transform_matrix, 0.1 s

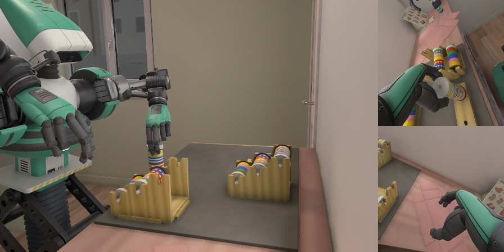R 411 -298 1090, 1 17 -98, 100 -7 0, 65, tips 15 7 124, 23 87 125, 6 87 125, -10 40 66, -22 39 59. L 364 105 986, 6 3 -100, -40 92 1, 39, tips 13 -20 124, 24 -75 125, 6 -73 124, -10 -43 56, -22 -42 51. Base. Camera 878 -764 1260, -41 89 -20, 91 41 -4
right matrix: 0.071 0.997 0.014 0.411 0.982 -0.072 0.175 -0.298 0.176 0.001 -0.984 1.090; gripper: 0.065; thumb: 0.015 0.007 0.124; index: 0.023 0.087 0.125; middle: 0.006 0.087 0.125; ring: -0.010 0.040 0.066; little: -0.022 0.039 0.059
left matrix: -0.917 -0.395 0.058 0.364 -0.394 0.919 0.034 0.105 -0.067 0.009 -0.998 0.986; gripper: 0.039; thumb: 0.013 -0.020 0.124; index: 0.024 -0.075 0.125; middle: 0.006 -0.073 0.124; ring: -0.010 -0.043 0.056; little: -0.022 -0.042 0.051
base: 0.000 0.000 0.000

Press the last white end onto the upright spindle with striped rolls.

right matrix: 0.071 0.997 0.014 0.410 0.982 -0.072 0.175 -0.298 0.176 0.002 -0.984 1.090; ring: -0.010 0.040 0.065; little: -0.021 0.040 0.059
left matrix: -0.917 -0.395 0.058 0.364 -0.394 0.918 0.035 0.105 -0.067 0.009 -0.998 0.989; gripper: 0.046; thumb: 0.012 -0.016 0.124; index: 0.024 -0.078 0.125; middle: 0.006 -0.077 0.124
